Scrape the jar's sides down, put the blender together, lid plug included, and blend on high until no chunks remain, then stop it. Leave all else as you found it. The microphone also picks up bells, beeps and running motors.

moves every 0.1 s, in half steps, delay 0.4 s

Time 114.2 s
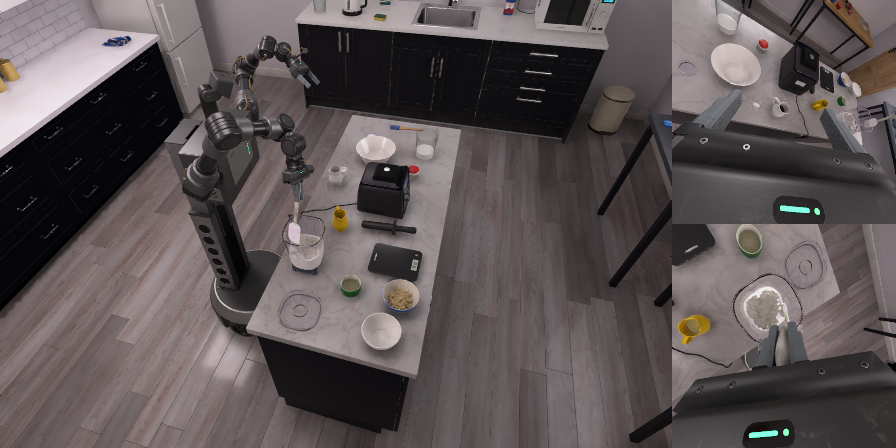C547 R455779538501593463446470421012e403695533 L466762727567557452467466412110e371761775

hold
hold
hold
hold
hold
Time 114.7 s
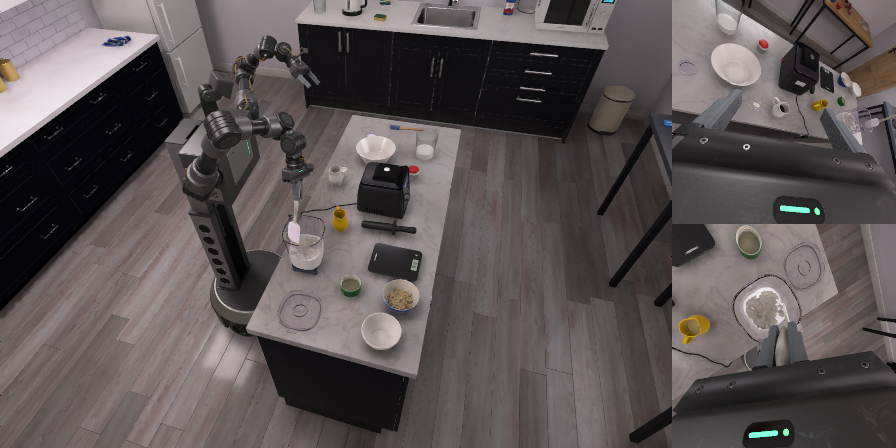C547 R455779538501593463446469422012e402694534 L466762727567557452467466412110e371761775

hold
hold
hold
hold
hold
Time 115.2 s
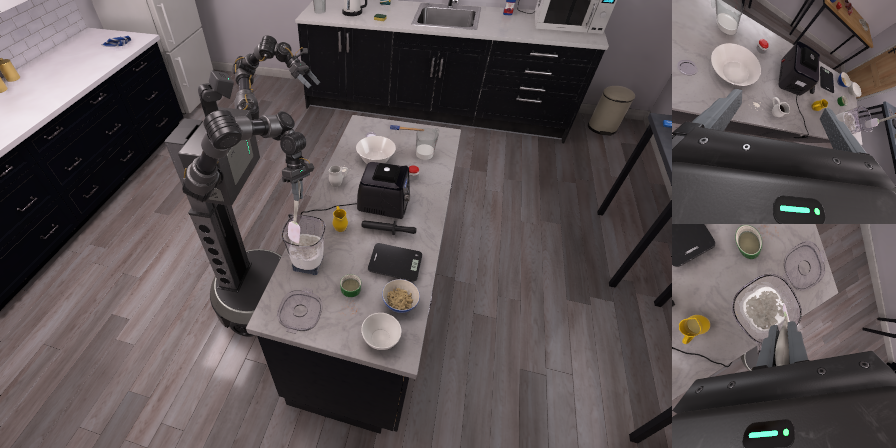C547 R455779538501593463446469422012e402694534 L466762727567557452467466412110e371761775

hold
R503500498501486502500
R508500497503472505500
R510500496504464507500
R510500496503464508500
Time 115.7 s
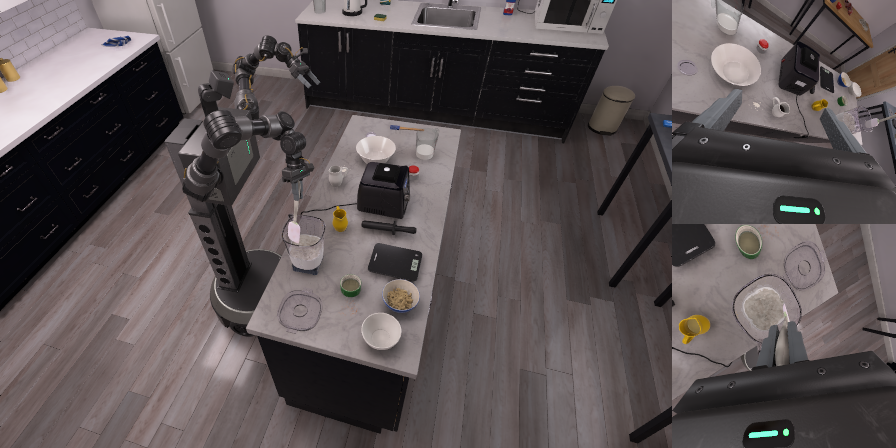C547 R455779538501593463446469422012e402694534 L466762727567557452467466412110e371761775

R510500496502464506500
R510500496502464506500
R510500496503464505500
R510500496504464507500
R510500496503462508500
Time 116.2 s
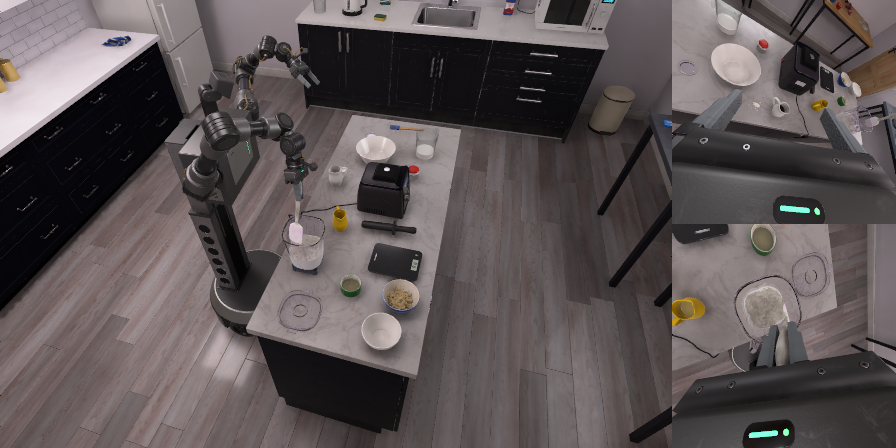C547 R457779538505594466468469411012e401694532 L466762727567557452467466412110e371761775

R507502493503466508500e501510476
R500508474500478504500e497514462
R492518453501490502500
R490532459
R494544483
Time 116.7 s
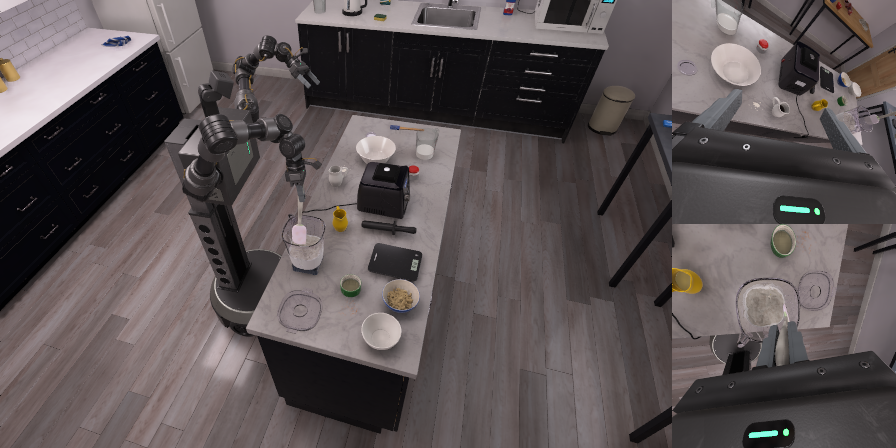C547 R459779537510595470502470405012e400695527 L466762727567557452467466412110e371761775

R498552497
R498552501
R500544500
R499534498
R498528497
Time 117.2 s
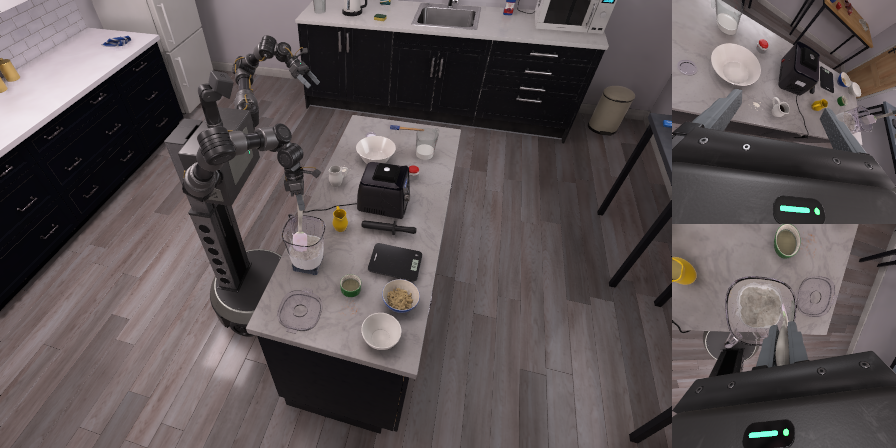C547 R458785531511596474506473404012e399699518 L466762727567557452467466412110e371761775

R498526497
R499528498
R499530498
R499530498
R499532498
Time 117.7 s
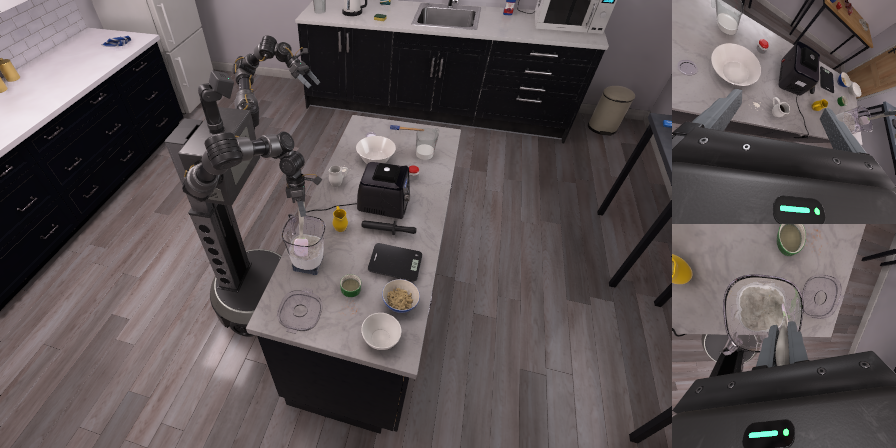C547 R458795532511596474506473404012e405703516 L466762727567557452467466412110e371761775

R497534499e528526496
R497538499
R499540498
R498534501
R504504521
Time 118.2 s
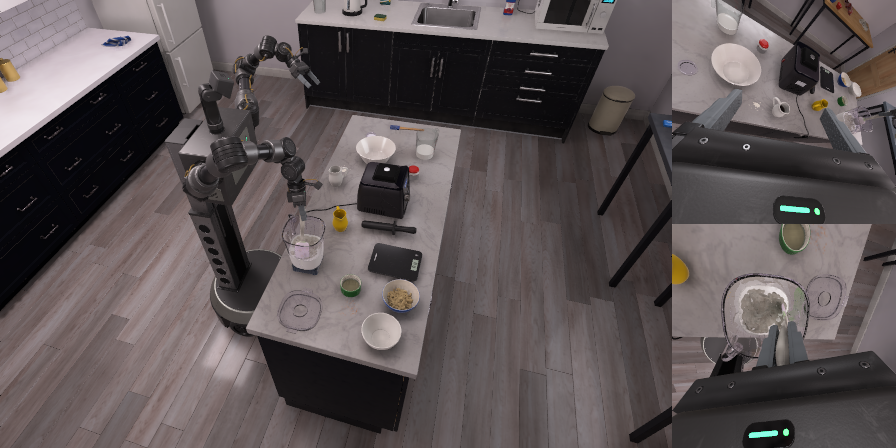C547 R459802533511596473506472404012e409707515 L466762727567557452467466412110e371761775

R508468542
R508430540
R504410521e464452530
R500404500e449446525
R498410489e450452522
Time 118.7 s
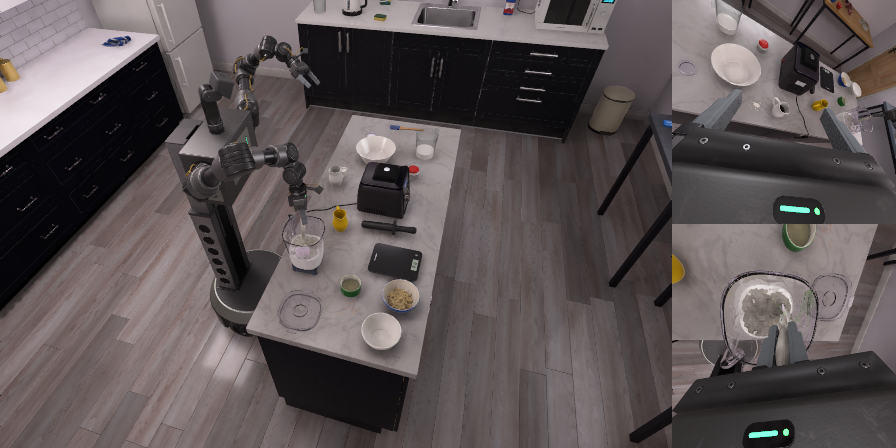C547 R460805536510595472506471405012e413709518 L466762726567557452467466412110e371761775

R496424486e459466517
R499438487e467476511
R500464493
hold
R500498500
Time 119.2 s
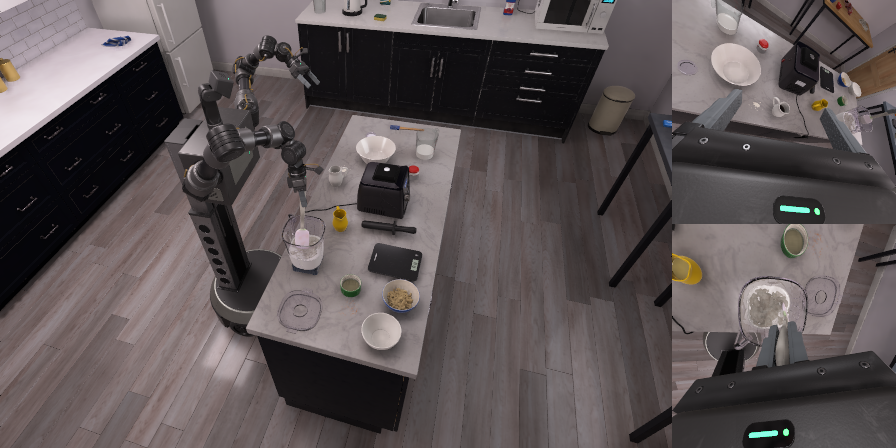C547 R460783538511595472506471405012e403698524 L466762727567557452467466412110e371761775

hold
hold
hold
R496500500498516497500
R490498504497530492500
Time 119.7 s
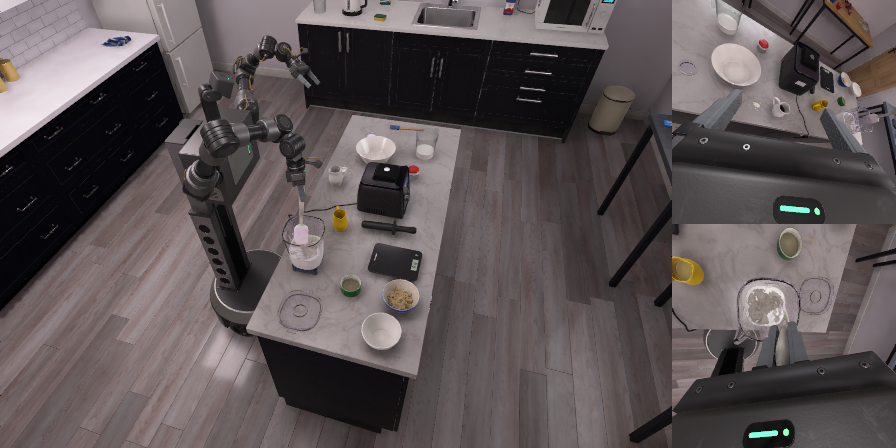C547 R460779537510595471506471405012e401697525 L466762727567557452467466412110e371761775

R488498503496540490500
R488498503496540490500
R488500503496540490500
R488500503496540490500e498490523
R488500503496540490500e493484530
